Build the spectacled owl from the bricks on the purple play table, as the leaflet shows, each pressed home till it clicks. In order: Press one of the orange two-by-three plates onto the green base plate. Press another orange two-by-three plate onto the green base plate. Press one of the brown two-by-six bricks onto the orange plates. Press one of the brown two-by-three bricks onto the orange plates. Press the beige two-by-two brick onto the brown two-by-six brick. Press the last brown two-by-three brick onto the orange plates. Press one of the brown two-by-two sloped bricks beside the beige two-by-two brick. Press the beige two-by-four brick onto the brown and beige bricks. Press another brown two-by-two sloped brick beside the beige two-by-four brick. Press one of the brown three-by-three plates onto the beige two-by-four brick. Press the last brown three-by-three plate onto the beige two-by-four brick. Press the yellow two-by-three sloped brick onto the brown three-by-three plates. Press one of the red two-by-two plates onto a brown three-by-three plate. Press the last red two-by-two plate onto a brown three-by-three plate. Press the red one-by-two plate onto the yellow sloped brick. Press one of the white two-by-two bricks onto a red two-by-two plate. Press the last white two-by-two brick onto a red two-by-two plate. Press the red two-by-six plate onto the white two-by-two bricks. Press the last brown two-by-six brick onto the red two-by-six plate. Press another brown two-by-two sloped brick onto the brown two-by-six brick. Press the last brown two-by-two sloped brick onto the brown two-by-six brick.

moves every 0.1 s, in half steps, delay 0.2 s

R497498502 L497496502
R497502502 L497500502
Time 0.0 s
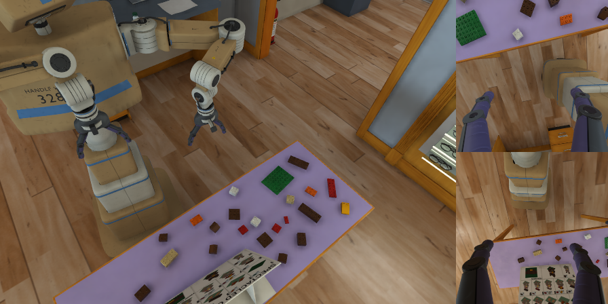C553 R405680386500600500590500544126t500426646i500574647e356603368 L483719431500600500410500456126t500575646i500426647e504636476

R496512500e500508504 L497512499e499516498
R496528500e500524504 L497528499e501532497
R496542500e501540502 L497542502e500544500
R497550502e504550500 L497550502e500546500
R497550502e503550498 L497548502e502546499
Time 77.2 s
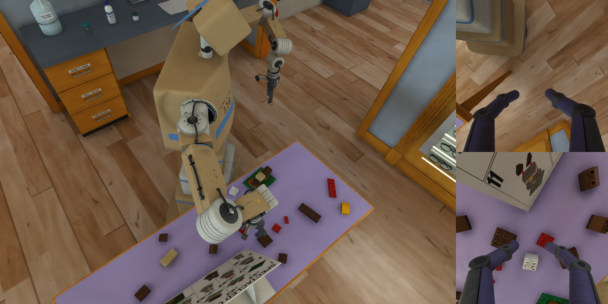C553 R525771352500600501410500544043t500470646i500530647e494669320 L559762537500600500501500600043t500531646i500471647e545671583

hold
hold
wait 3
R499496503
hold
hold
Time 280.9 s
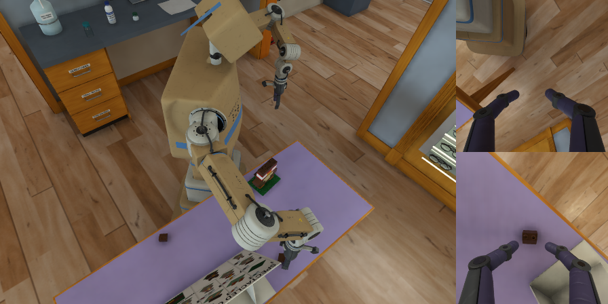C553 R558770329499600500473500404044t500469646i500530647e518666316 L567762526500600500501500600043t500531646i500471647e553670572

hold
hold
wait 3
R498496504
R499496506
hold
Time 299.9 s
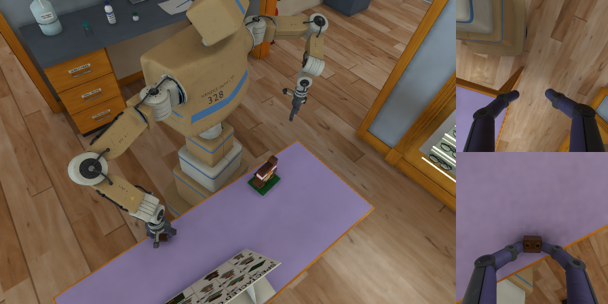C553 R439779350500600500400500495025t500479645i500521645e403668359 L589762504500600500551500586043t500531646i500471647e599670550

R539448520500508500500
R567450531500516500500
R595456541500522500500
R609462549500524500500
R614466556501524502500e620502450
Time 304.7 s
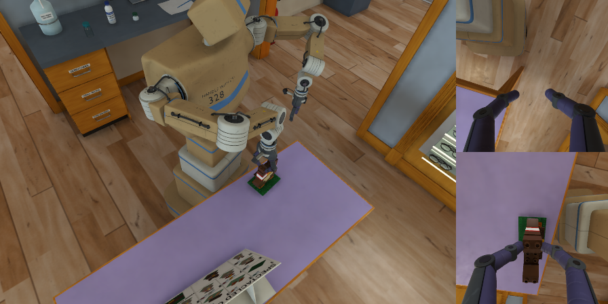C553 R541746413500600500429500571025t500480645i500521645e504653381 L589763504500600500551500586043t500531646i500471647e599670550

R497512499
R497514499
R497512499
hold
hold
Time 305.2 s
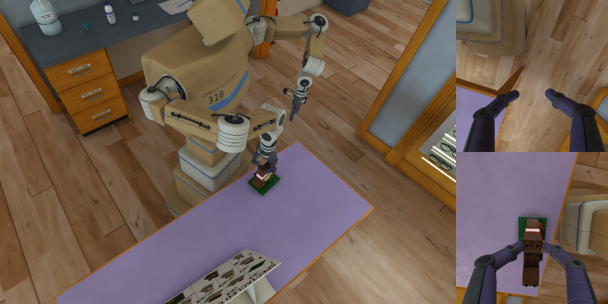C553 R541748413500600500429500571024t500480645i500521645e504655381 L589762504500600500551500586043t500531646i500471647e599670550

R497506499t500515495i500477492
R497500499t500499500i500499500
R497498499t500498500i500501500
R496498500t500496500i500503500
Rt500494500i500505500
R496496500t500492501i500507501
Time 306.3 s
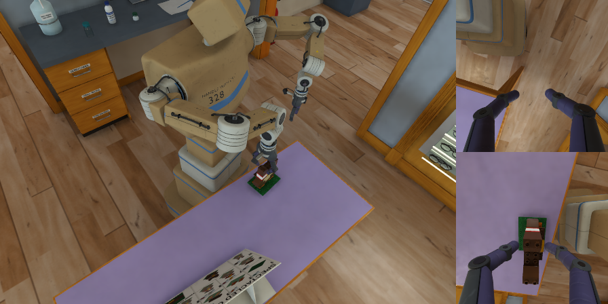C553 R540746413500600500429500571043t500470646i500529646e504654381 L589762504500600500551500586043t500531646i500471647e599670550

R436438541e483450496
R416442554e483440506
R404444561e485440514
R409452558
R427462546
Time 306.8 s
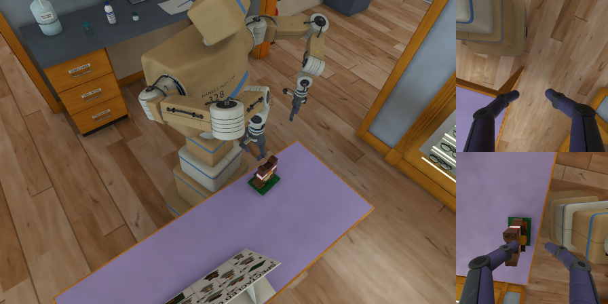C553 R526731422501600499429501571043t500470646i500529646e500640381 L589763504500600500551500586043t500531646i500471647e599670550

R452476528
R475488513
R489496505
hold
R497498502
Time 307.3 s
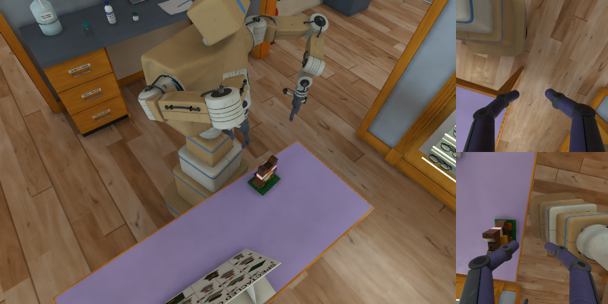C553 R513725430501600499429501571043t500470646i500529646e499632384 L589763504500600500551500586043t500531646i500471647e599670550

hold
hold
hold
hold
hold
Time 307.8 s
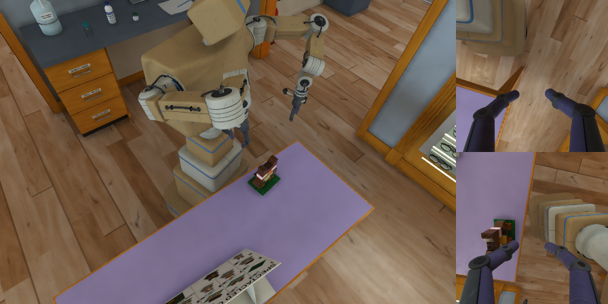C553 R513725430500600500429500571043t500470646i500529646e499633384 L589762504500600500551500586043t500531646i500471647e599670550

R497498499
hold
hold
hold
hold
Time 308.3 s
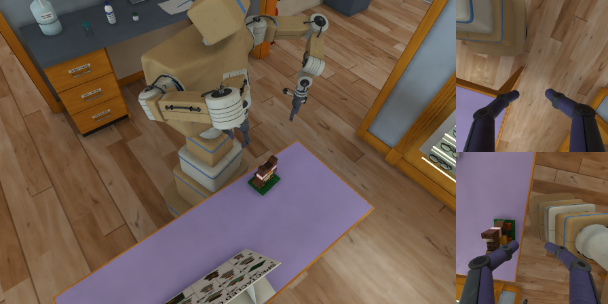C553 R513725430500600500429500571043t500470646i500529646e499633384 L589762504500600500551500586043t500531646i500471647e599670550

done
